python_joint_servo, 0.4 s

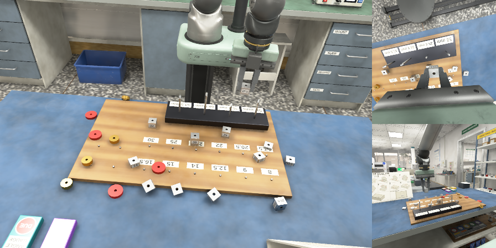R joints -16 25 -3 103 0 53 21, 522 117 166, -2 -2 -100, 12 99 -3, 23. Torso joints 505. Base. Camera 1186 -27 579, -76 -2 -65, -6 100 5
arm.servo_j([-0.281, 0.439, -0.044, 1.801, 0.000, 0.925, 0.361])
arm.gripper.move(0.023)
torso.move(0.505)
base.move(0.000, 0.000, 0.000)

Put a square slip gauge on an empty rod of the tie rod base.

arm.servo_j([-0.353, 0.406, 0.001, 1.802, -0.017, 0.964, 0.372])
arm.gripper.move(0.000)
